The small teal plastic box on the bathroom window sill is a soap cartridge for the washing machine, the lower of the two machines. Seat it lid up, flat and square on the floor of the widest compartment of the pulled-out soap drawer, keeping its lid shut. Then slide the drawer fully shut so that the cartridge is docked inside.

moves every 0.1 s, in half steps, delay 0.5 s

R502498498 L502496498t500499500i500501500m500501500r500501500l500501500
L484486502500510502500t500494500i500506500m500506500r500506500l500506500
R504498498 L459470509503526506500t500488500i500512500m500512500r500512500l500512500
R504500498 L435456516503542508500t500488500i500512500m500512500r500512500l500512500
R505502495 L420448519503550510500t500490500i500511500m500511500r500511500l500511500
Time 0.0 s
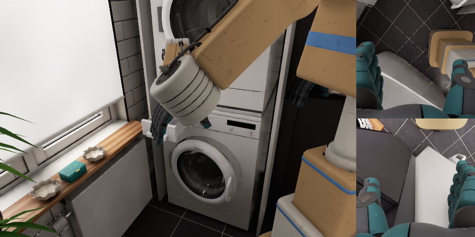C527 R651614517501600500405501470156t500404681i543593684m514593684r486593684l457593684e678574444 L497604435500600499595500530156t500597680i543407683m514407683r486407683l457407683e501540353

R507502493 L416446520503552512500t500490499i500511500m500511500r500511500l500511500
R509502491 L414444520502552514500t500490500i500511500m500511500r500511500l500511500
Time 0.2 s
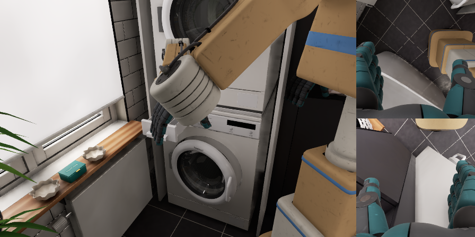C527 R651614517501600499405501470156t500404681i543593684m514593684r486593684l457593684e678574444 L496603435499600499596501528156t500595681i543409684m514409684r486409684l457409684e500538353

R509504491 L416444518502552514500t500490500i500511500m500511500r500511500l500511500
R509506491 L416442518500554514500t500490500i500504500m500504500r500504500l500504500
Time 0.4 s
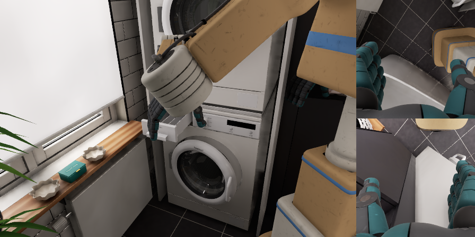C527 R651614517501600499405501470156t500404681i543593684m514593684r486593684l457593684e678574444 L489599437497600501599503512143t500587681i543418684m514418684r486418684l457418684e495531354

R509506489 L416444520500552514500i500504500m500504500r500504500l500504500
R511506489 L414444520498552514500t500497500i500503500m500503500r500503500l500503500
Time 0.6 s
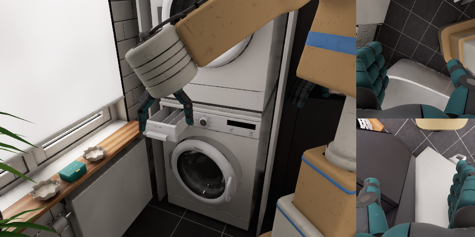C527 R651615517501600499405501470156t500404681i543593684m514593684r486593684l457593684e679574443 L479594439494600503599507492132t500582681i543424684m514424684r486424684l457424684e489522355

R511508489 L414444518496552517500t500497500
R511508489 L418446518496552517500i500501500m500501500r500501500l500501500
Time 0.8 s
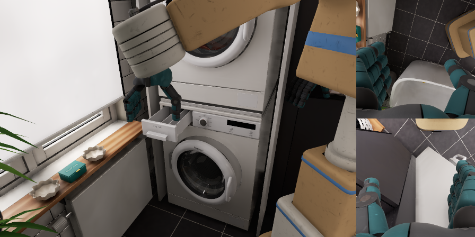C527 R652616516501600499405501470156t500404681i543593684m514593684r486593684l457593684e679574442 L469588442490599505595511472119t500576681i543431684m514431684r486431684l457431684e486514357

R511508487 L418446518496552517500t500488500i500504500m500504500r500504500l500504500
R511506487 L416444518494552519500t500501500i500499500m500499500r500499500l500499500
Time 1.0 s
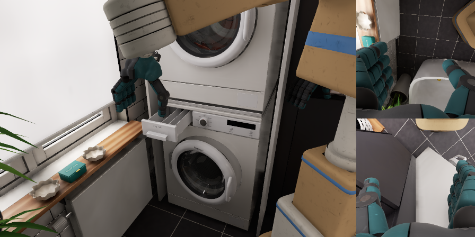C527 R653617515501600500405501470156t500404681i543593684m514593684r486593684l457593684e680574441 L460582444487599507587515454113t500571681i543433684m514433684r486433684l457433684e483507359

R511508489 L418446518492552519500t500492500i500504500m500504500r500504500l500504500
R511508489 L418446520492552519500t500503500i500499500m500499500r500499500l500499500
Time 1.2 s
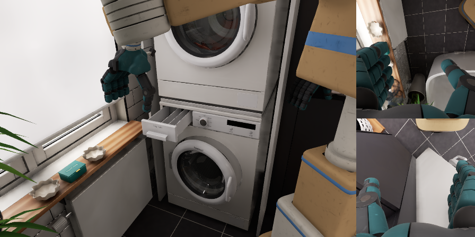C527 R654618514501600499405501470156t500404681i543593684m514593684r486593684l457593684e681575439 L450577447483598508575518437110t500570681i543435684m514435684r486435684l457435684e482504361

R511506489 L418446520490552519500
R509506489 L418446520488552521500
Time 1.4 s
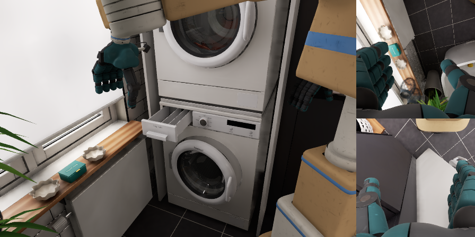C527 R654619513501600500405501470156t500404681i543593684m514593684r486593684l457593684e681575438 L440571449480597511560521423106t500568681i543435684m514435684r486435684l457435684e480501364

R509506491 L418446520488550521500
R509504491 L418448520488550521500
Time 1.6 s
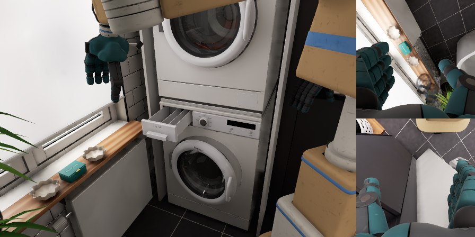C527 R655620511501600500405501470156t500404681i543593684m514593684r486593684l457593684e682575436 L431565451476596512542522412104t500566681i543436684m514436684r486436684l457436684e480501367

R507504493 L418448522486550522500
R507504493 L418446522486550522500
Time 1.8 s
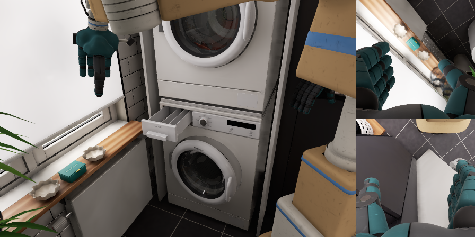C527 R656621510501600499405501470156t500404681i543593684m514593684r486593684l457593684e682575435 L421560454473595514523521405104t500566681i543436684m514436684r486436684l457436684e479502372

R505502493 L426450521486544522500
R505500495 L440458517488536520500
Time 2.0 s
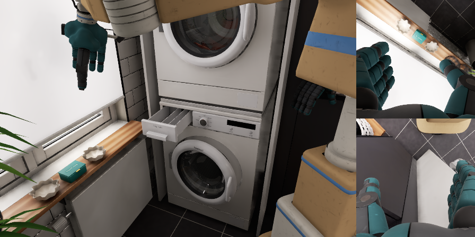C527 R657622509501600499405501470156t500404681i543593684m514593684r486593684l457593684e683576434 L411554456469594516502518402106t500567681i543436684m514436684r486436684l457436684e478503378

L463470510492524515500
L488486503495510509500
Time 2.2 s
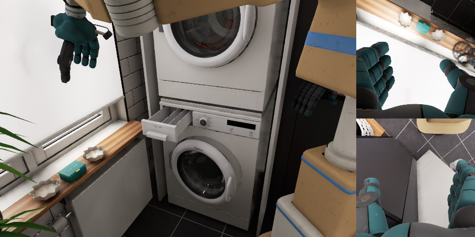C527 R657622509501600500405501469156t500404681i543593684m514593684r486593684l457593684e683576433 L401548459466592518482513402106t500568681i543436684m514436684r486436684l457436684e478503385

hold
L506496497
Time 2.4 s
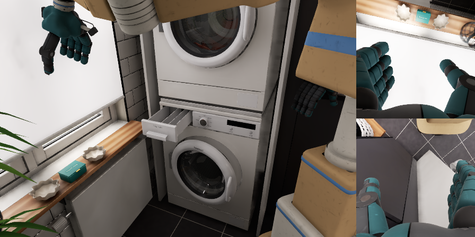C527 R658623508501600500405501469156t500404681i543593684m514593684r486593684l457593684e683576432 L392543461463591520465506407106t500568681i543436684m514436684r486436684l457436684e477502394

hold
hold
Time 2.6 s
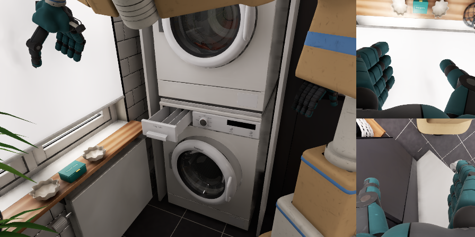C527 R658623508501600499405501469156t500404681i543593684m514593684r486593684l457593684e684576432 L387540463461590521455501411106t500568681i543436684m514436684r486436684l457436684e478500400

hold
L507492495
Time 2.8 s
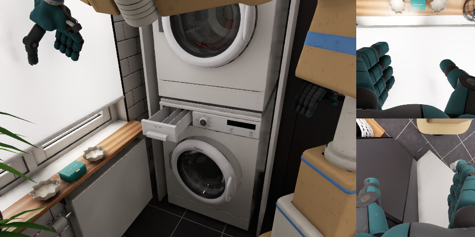C527 R658623508501600499405501470156t500404681i543593684m514593684r486593684l457593684e684576432 L386540463460589520454500411106t500568681i543436684m514436684r486436684l457436684e478500400

R504496498 L509490493
hold
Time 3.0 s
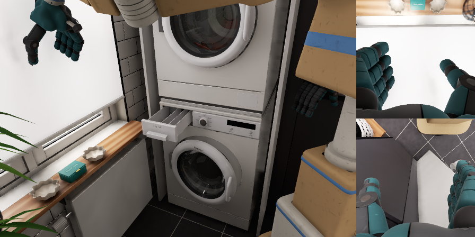C527 R658623508501600499405501470156t500404681i543593684m514593684r486593684l457593684e684576432 L386540463460589520455500411106t500568681i543436684m514436684r486436684l457436684e478500400

hold
hold
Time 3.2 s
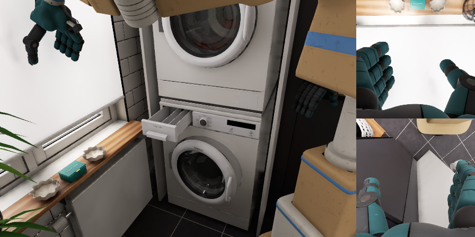C527 R658623508501600499405501470156t500404681i543593684m514593684r486593684l457593684e684576432 L386540463460589520455500411106t500568681i543436684m514436684r486436684l457436684e478500400

hold
hold
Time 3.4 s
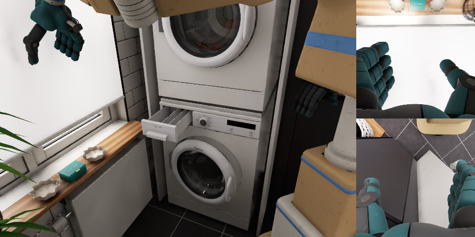C527 R658623508501600499405501470156t500404681i543593684m514593684r486593684l457593684e684576432 L387539463460589520455500411106t500568681i543436684m514436684r486436684l457436684e478500399

R504502500 L506500497
R504508500e495512507 L506506497e502512514
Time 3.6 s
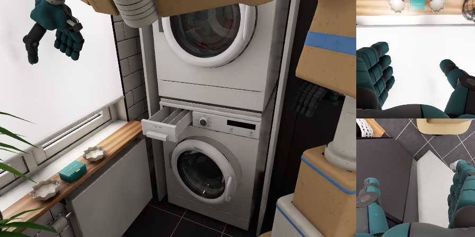C527 R658623508501600499405501470156t500404681i543593684m514593684r486593684l457593684e684576432 L387539462460589520455500411106t500568681i543436684m514436684r486436684l457436684e477500399

R504516498e495522507 L505514495e502522514
R502522498e493528507 L505520495e502526514
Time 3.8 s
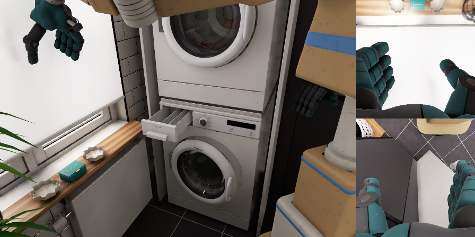C527 R658623508501600499405501470156t500404681i543593684m514593684r486593684l457593684e684576432 L387539462460589520455500411106t500568681i543436684m514436684r486436684l457436684e478500399

R502528500e493530505 L504524498e502530514
R502534500e493536507 L504532498e502536516
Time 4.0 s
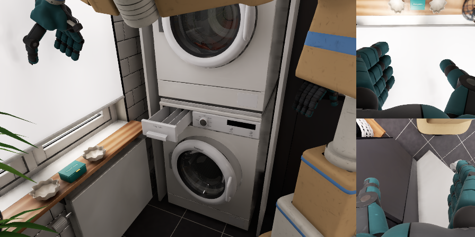C527 R658623508501600499405501470156t500404681i543593684m514593684r486593684l457593684e684576432 L387539463460589520455500411106t500568681i543436684m514436684r486436684l457436684e478500399

R502540498e495540505 L506538497e502542514
R502544498e494542503 L506542497e501544512
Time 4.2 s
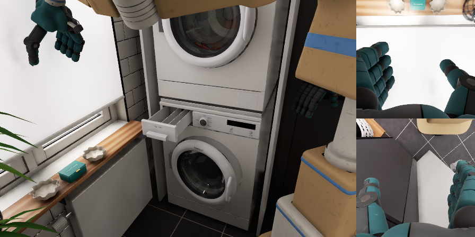C527 R658625508501600499405501470156t500404681i543593684m514593684r486593684l457593684e684578432 L387542462460589520455500411106t500568681i543436684m514436684r486436684l457436684e478503399

R504548498e494540503 L506544497e501546512
R504544500e495540505 L505542495e502544514
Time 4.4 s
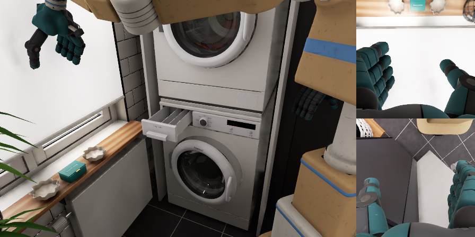C527 R658628508501600499405501470156t500404681i543593684m514593684r486593684l457593684e684581432 L387545462460589520455500411106t500568681i543436684m514436684r486436684l457436684e477506399

R502538500e495540505 L504536498e502542514
R502538500e493540505 L504536498e502542514
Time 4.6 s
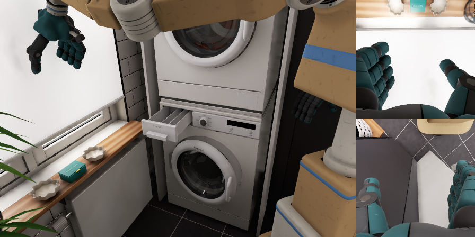C527 R658633508501600499405501470156t500404681i543593684m514593684r486593684l457593684e684586432 L387550462460589520455500411106t500568681i543436684m514436684r486436684l457436684e478510399

R502538498e493540505 L506536497e502542514
R502536498e495540505 L505534495e502540514
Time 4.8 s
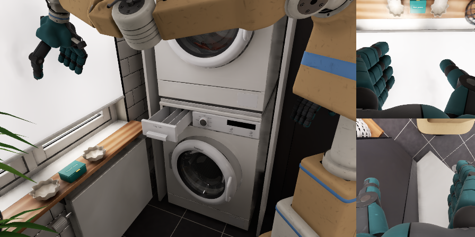C527 R658639508501600499405501470156t500404681i543593684m514593684r486593684l457593684e684590431 L387555462460589520455500411106t500568681i543436684m514436684r486436684l457436684e478515399

R502536500e495540507 L504534496e502540514
R502540500e495540507 L504536498e502542514
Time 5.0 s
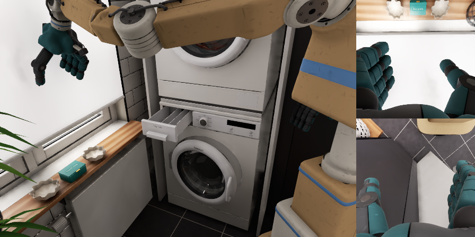C527 R658643508501600499405501470156t500404681i543593684m514593684r486593684l457593684e684595431 L387560462460589520455500411106t500568681i543436684m514436684r486436684l457436684e478520399

R502538500e495540505 L506536497e502542514
R502534498e495540505 L506532497e501540512
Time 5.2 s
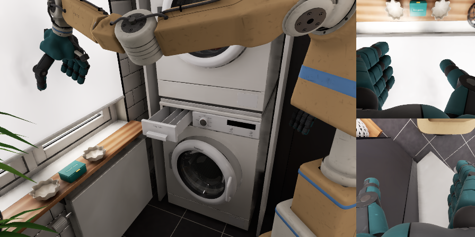C527 R658648508501600499405501470156t500404681i543593684m514593684r486593684l457593684e684599431 L387564463460589520455500411106t500568681i543436684m514436684r486436684l457436684e478524399

R502538498e495540505 L506536497e501542512
R504540498e495540505 L504538498e502542514
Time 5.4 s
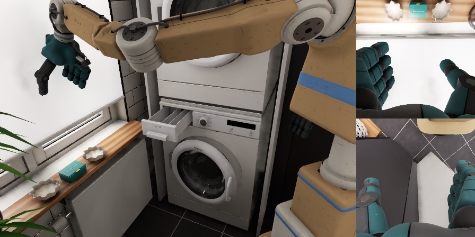C527 R658652508501600499405501470156t500404681i543593684m514593684r486593684l457593684e684604431 L387569462460589520455500411106t500568681i543436684m514436684r486436684l457436684e478529399

R502538500e495540505 L504536498e502540514
R502536500e495540507 L504534498e501540512
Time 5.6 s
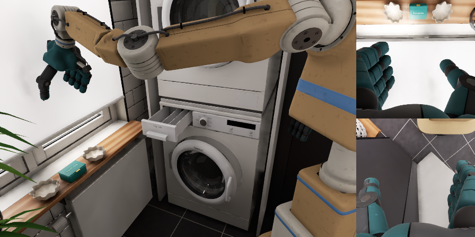C527 R658657508501600499405501470156t500404681i543593684m514593684r486593684l457593684e684608431 L387573462460589520455500411106t500568681i543436684m514436684r486436684l457436684e478533399

R502536500e495540507 L506534497e501540512
R504536498e495540505 L505534495e501540512
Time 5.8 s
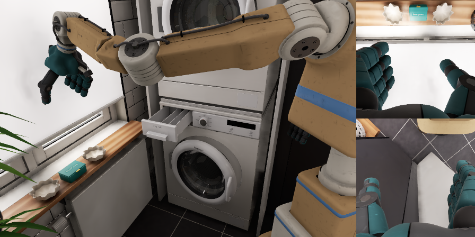C527 R658661508501600499405501470156t500404681i543593684m514593684r486593684l457593684e684612431 L387578462460589520455500411106t500568681i543436684m514436684r486436684l457436684e477538399

R502538498e495540505 L504534496e501540512
R502538498e495540505 L504534498e501540512
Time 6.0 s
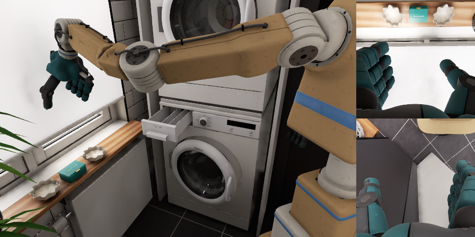C527 R658666508501600499405501470156t500404681i543593684m514593684r486593684l457593684e684617431 L387582462460589520455500411106t500568681i543436684m514436684r486436684l457436684e477542399

R502538500e495540507 L504534498e501542512
R502540500e497542506 L504538498e501544512
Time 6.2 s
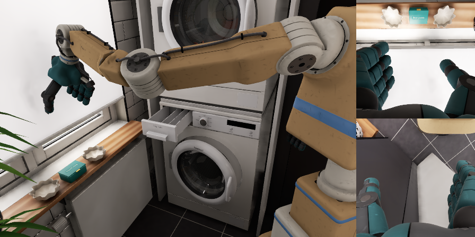C527 R658670508501600499405501470156t500404681i543593684m514593684r486593684l457593684e684621431 L387586463460589520455500411106t500568681i543436684m514436684r486436684l457436684e477546399

R502540498e496542504 L506538497e499544512
R502540498e495542505 L506538497e501544510
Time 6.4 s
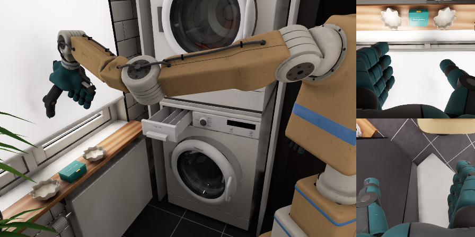C527 R658674508501600499405501470156t500404681i543593684m514593684r486593684l457593684e684626431 L387591462460589520455500411106t500568681i543436684m514436684r486436684l457436684e477550398

R502538498e496542504 L504536496e499542510
R502540500e497542506 L504538496e499542512
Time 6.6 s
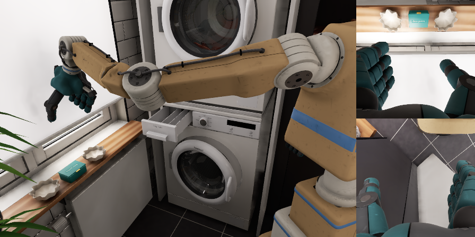C527 R658679508501600499405501470156t500404681i543593684m514593684r486593684l457593684e684630431 L387595462460589520455500411106t500568681i543436684m514436684r486436684l457436684e477555398

R502538500e497542506 L504534498e499542512
R504542500e496542504 L504540498e499544510
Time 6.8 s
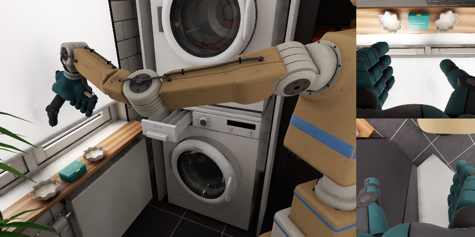C527 R658683508501600499405501470156t500404681i543593684m514593684r486593684l457593684e684635431 L387600463460589520455500411106t500568681i543436684m514436684r486436684l457436684e477560398

R504538500e496542504 L504536498e499542510
R502536498e497542506 L504536498e499542510
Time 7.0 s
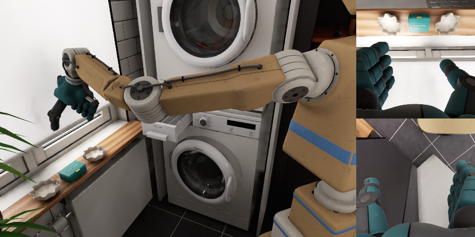C527 R658688508501600499405501470156t500404681i543593684m514593684r486593684l457593684e684639431 L387605462460589520455500411106t500568681i543436684m514436684r486436684l457436684e477564398

R502540498e495542505 L504536498e499544510
R502540500e495542507 L504538498e499544510
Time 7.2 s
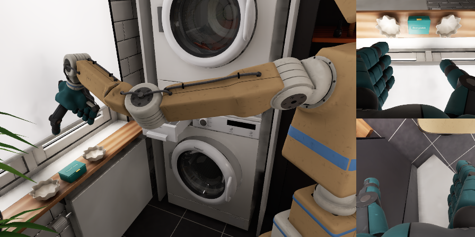C527 R658693508501600499405501470156t500404681i543593684m514593684r486593684l457593684e684644431 L387609462460589520455500411106t500568681i543436684m514436684r486436684l457436684e477569398

R502538500e497542506 L504536498e499542508
R502540500e497542506 L504538498e499544508
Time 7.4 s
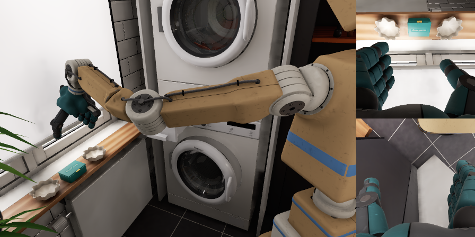C527 R658697508501600499405501470156t500404681i543593684m514593684r486593684l457593684e684648431 L387614462460589520455500411106t500568681i543436684m514436684r486436684l457436684e476573397

R502538498e496542504 L504534496e499542508
R502538498e497542506 L504536496e499542508
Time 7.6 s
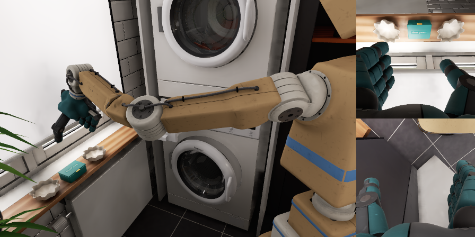C527 R658702508501600499405501470156t500404681i543593684m514593684r486593684l457593684e684653431 L387618462460589520455500411106t500568681i543436684m514436684r486436684l457436684e476577397

R502538500e497542506 L504536498e499542508
R502538500e497542506 L504536498e499542508
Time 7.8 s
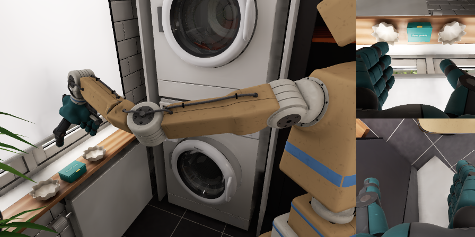C527 R658706508501600499405501470156t500404681i543593684m514593684r486593684l457593684e684658432 L387623463460589520455500411106t500568681i543436684m514436684r486436684l457436684e476582397

R502532500e497542508 L504530498e497538506
R502526500e497542510 L504522498e497536506
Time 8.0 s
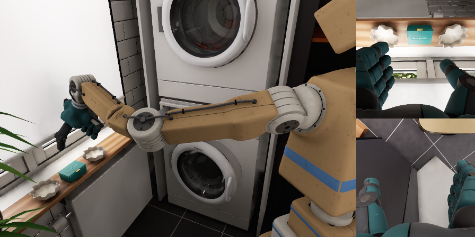C527 R658711507501600499405501470156t500404681i543593684m514593684r486593684l457593684e684662432 L387627462460589520455500411106t500568681i543436684m514436684r486436684l457436684e476586396

R502520500e497532508 L504516498e499528508
R502514500e495518507 L504510496e499520510
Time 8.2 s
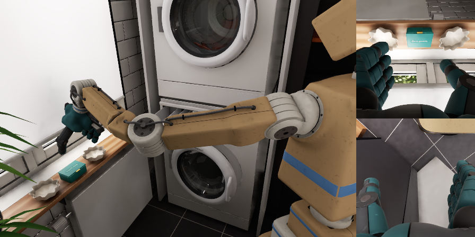C527 R658715507501600499405501470156t500404681i543593684m514593684r486593684l457593684e684667432 L387632462460589520455500411106t500568681i543436684m514436684r486436684l457436684e475590396

R500506500e495508507 L502502496
hold
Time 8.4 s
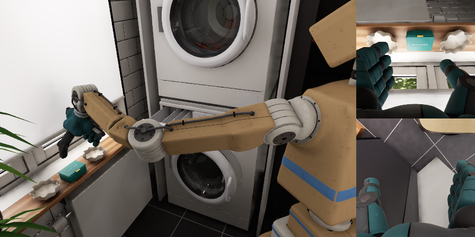C527 R658719507501600499405501470156t500404681i543593684m514593684r486593684l457593684e685672432 L387636462460589520455500411106t500568681i543436684m514436684r486436684l457436684e475594395

R502500500
hold
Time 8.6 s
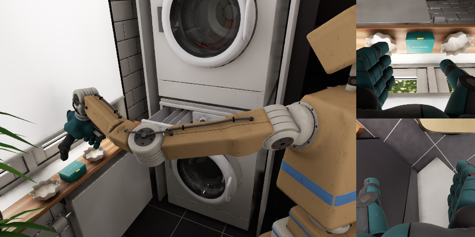C527 R658722507501600499405501469156t500404681i543593684m514593684r486593684l457593684e685676432 L387638463460589520455500411106t500568681i543436684m514436684r486436684l457436684e475597395

hold
hold
